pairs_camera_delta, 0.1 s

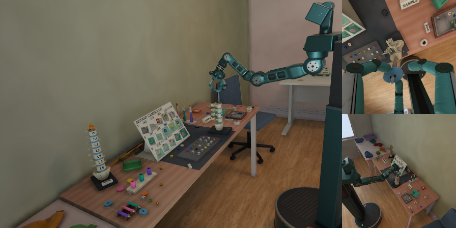R 355 -174 1905, 11 94 33, 99 -11 -1, 42, tips 0 -28 137, 27 16 139, -24 14 137. Base. Camera 841, -12 -94 -33

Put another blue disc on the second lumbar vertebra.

position x=+1 y=+5 z=+2 rotation rx=-2.2 ry=-0.2 rz=+1.2 grip=-15 thumb thumb_x=+0 thumb_y=+7 thumb_z=-3 index index_x=+0 index_y=+0 index_z=+0 middle middle_x=+9 middle_y=-5 middle_z=-5 | base forward=+0 left=+0 turn_left=+0.0
